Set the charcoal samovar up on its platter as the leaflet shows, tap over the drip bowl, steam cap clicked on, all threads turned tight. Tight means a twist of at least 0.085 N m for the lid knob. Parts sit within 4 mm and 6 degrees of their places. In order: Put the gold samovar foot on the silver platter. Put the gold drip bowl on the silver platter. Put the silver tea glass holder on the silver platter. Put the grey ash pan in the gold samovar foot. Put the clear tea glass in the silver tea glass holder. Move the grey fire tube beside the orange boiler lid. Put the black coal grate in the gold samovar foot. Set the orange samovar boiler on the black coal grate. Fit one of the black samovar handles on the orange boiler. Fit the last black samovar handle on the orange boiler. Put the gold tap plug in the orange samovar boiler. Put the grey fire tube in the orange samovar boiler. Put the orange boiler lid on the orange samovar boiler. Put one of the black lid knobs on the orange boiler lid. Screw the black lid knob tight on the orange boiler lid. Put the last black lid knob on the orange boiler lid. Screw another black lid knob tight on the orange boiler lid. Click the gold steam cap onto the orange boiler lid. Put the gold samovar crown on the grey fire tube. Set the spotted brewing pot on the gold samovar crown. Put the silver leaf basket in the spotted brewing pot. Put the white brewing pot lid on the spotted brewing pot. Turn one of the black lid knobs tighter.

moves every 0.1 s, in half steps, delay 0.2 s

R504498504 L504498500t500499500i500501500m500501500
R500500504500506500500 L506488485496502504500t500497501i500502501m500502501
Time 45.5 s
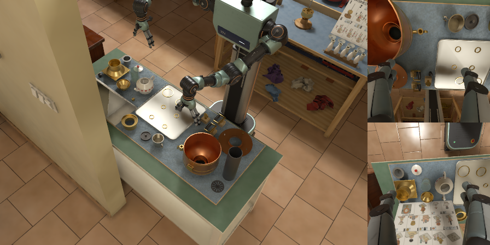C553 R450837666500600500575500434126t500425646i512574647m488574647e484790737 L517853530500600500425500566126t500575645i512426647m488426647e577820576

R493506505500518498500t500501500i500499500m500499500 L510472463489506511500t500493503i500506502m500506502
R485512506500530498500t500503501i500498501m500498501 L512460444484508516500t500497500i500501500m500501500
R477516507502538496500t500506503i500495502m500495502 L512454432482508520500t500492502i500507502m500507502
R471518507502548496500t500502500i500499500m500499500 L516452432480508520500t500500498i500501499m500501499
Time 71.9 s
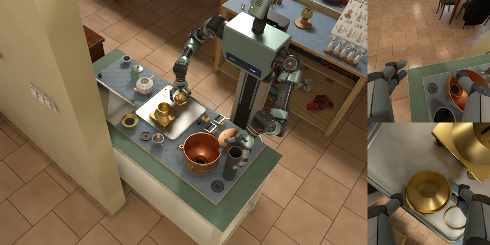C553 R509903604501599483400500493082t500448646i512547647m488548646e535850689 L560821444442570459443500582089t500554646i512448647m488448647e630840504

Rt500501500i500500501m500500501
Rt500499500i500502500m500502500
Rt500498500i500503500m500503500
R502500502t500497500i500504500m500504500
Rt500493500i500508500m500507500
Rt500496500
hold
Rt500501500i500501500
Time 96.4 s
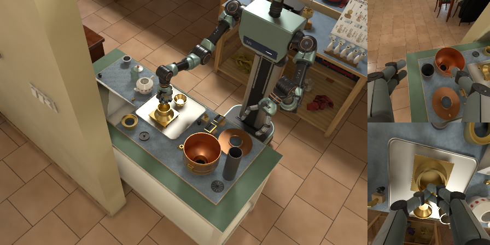C553 R485878573500600500410500543000t500495645i512504646m488505646e539834631 L589808481442570460443500582089t500554646i512448647m488448647e654832537

hold
hold
hold
R503500506
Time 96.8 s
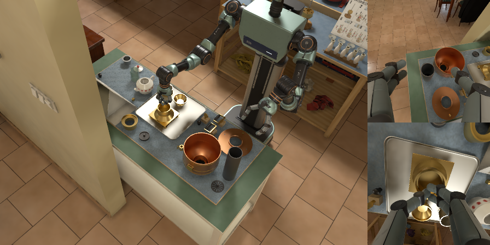C553 R485879574499600500410499544000t500495645i512504646m488505646e539835631 L589808481442571460443500582089t500554646i512448647m488448647e654832537

R503504510
R503506512500498498500
R503504512
R503506512
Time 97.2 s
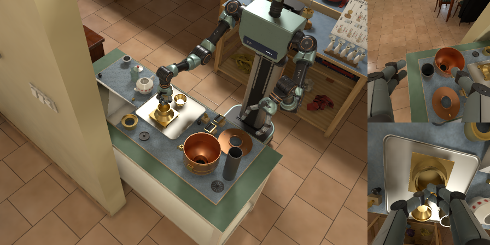C553 R485880575500600500410500543000t500495645i512504646m488505646e539836632 L589808481442570460443500582089t500554646i512448647m488448647e654832537

R503506510
R503506508
R503506506
R502508504
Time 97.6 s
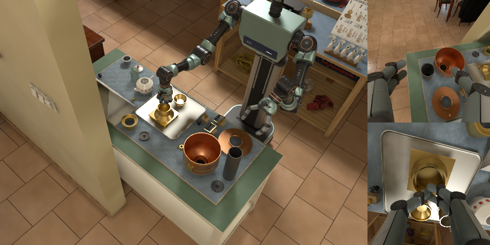C553 R486882577500600500410500543000t500495645i512504646m488505646e540838634 L589808481442571460443500582089t500554646i512448647m488448647e654832537

R502510504
R502510504
R500510502
R500510502
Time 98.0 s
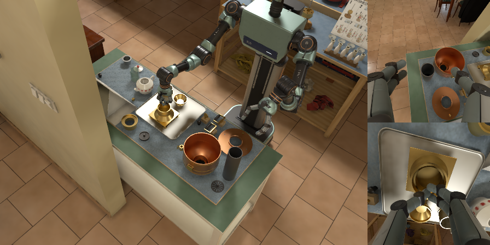C553 R486884577500600500410500543000t500495645i512504646m488505646e540838634 L589808481442571460443500582089t500554646i512448647m488448647e654832537

R502508502
R502510502
R502510502
R502510502
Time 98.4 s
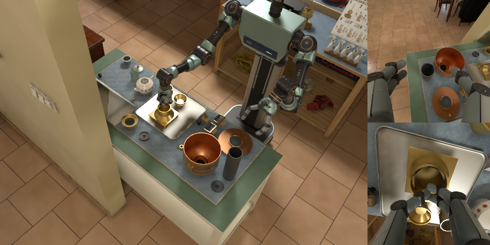C553 R486886577500600500410500543000t500495645i512504646m488505646e540839635 L589808481442571460443500582089t500554646i512448647m488448647e654832537

R502508502
R500508502
R500510502
R502510504
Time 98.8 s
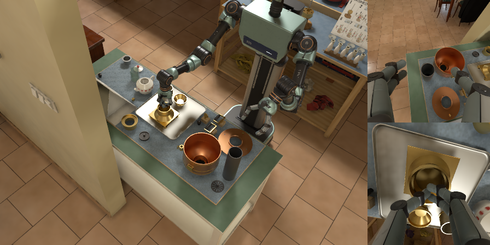C553 R486889577500600500410500543000t500495645i512504646m488505646e541839635 L589808481442571460443500582089t500554646i512448647m488448647e654832537

R502508504
R502510504
R500512504m500499500
R500512504
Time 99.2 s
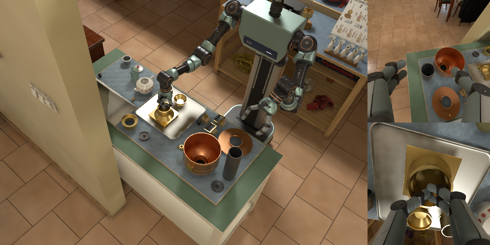C553 R486891577500600500410500543000t500495645i512504646m488504646e541839635 L589808481442570460443500582089t500554646i512448647m488448647e654832537

R500496504
R501492506t500502499
R499494506
hold
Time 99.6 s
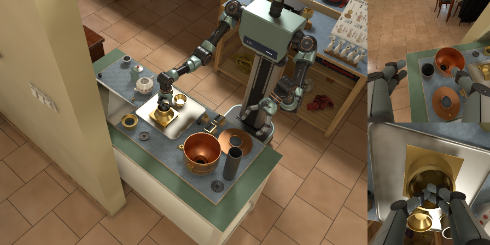C553 R486892576500600500410500543000t500495645i512504646m488504646e541839635 L589808481442571460443500582089t500554646i512448647m488448647e654833537

hold
hold
R501484506
R501470506
R500462504
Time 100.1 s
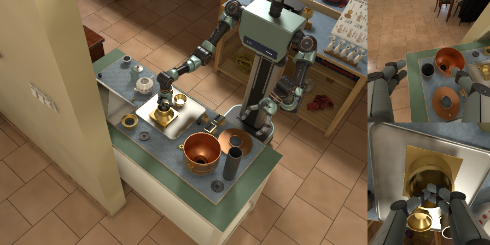C553 R486891577500600500410500543000t500495645i512504646m488504646e541839635 L589808481442571460443500582089t500554646i512448647m488448647e654832537

R500464502
R500464502
R502466502
R502478502
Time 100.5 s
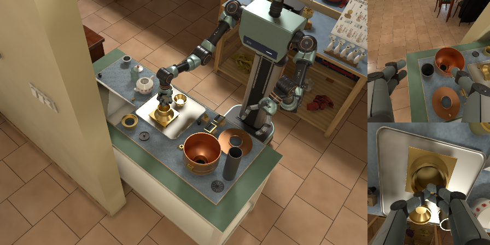C553 R486883577500600500410500543000t500495645i512504646m488504646e540838634 L589808481442571460443500582089t500554646i512448647m488448647e654832537

hold
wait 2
R503500506
R505502509
R505506509
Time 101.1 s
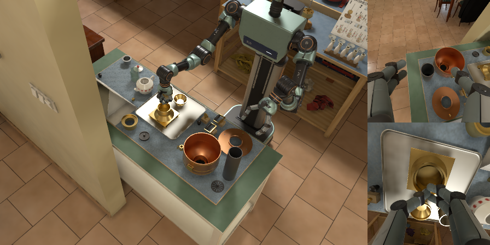C553 R486881577500600500410500543000t500495645i512504646m488504646e540838634 L589808481442571460443500582089t500554646i512448647m488448647e654832537

R505508507
R503508506
R502508504
R502510502
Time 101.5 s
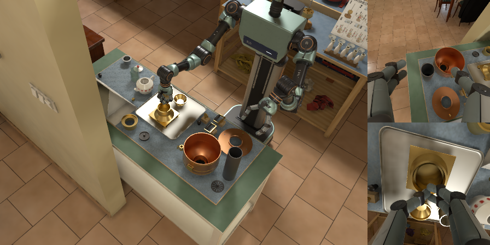C553 R486882578500600500410500543000t500495645i512504646m488504646e540839635 L589808481442570460443500582089t500554646i512448647m488448647e654832537

R502510502
R502510502
R502510504
R500510504
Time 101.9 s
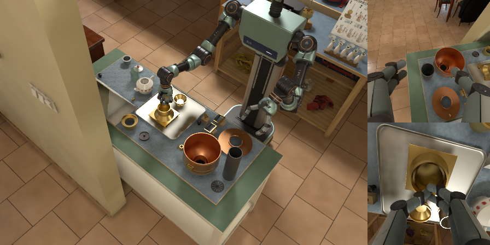C553 R486885579500600500410500543000t500495645i512504646m488504646e541840636 L589808481442571460443500582089t500554646i512448647m488448647e654832537

R500510502
R502508502
R502508502
R502510504
